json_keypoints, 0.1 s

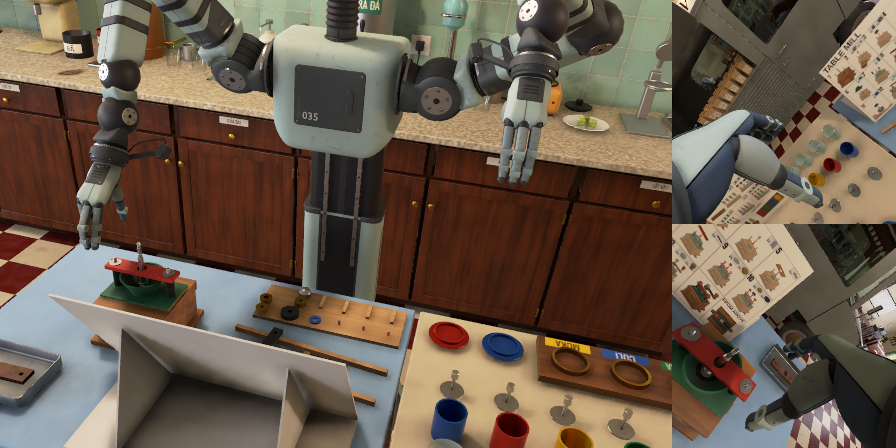R 467 -306 216, -1 0 -100, 100 0 -1, 81, tips 13 -10 103, 20 90 104, 5 90 106, -8 34 55. L 438 343 445, 0 0 -100, -100 0 0, 81, tips 13 10 103, 18 -89 104, 3 -89 105, -11 -90 102. Base. Camera 1241 282 776, -84 -19 -51, -25 97 6
{"right": {"points": [468.2, -306.4, 335.9, 417.0, -305.9, 216.2, 517.5, -306.3, 215.5], "thumb": [12.5, -10.2, 102.9], "index": [19.8, 89.6, 104.1], "middle": [5.2, 89.5, 105.6], "ring": [-8.2, 33.9, 55.1]}, "left": {"points": [438.2, 343.1, 564.9, 387.7, 343.0, 445.0, 488.3, 343.0, 444.8], "thumb": [12.6, 10.3, 103.3], "index": [17.7, -89.0, 104.3], "middle": [3.4, -89.5, 105.3], "ring": [-10.6, -90.1, 102.1]}, "base": [0.0, 0.0, 0.000]}

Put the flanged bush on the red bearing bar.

{"right": {"points": [458.3, -288.4, 343.2, 411.1, -290.0, 223.6, 503.4, -286.4, 222.8], "thumb": [12.5, 0.9, 103.9], "index": [19.8, 80.6, 105.1], "middle": [5.2, 84.5, 104.6], "ring": [-8.2, 34.2, 55.0]}, "left": {"points": [438.3, 342.5, 564.9, 387.8, 342.6, 445.0, 488.4, 342.6, 444.9]}}
